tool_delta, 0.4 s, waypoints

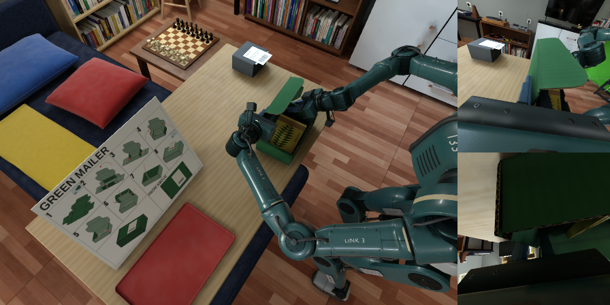R 245 835 732, -59 68 43, -55 4 -83, 21. L 141 730 620, 54 26 80, 83 0 -56, 10. Base. Camera 1704, 0 85 53, 100 0 0

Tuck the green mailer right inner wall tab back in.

R496499512510500483499 L498501500499499499490
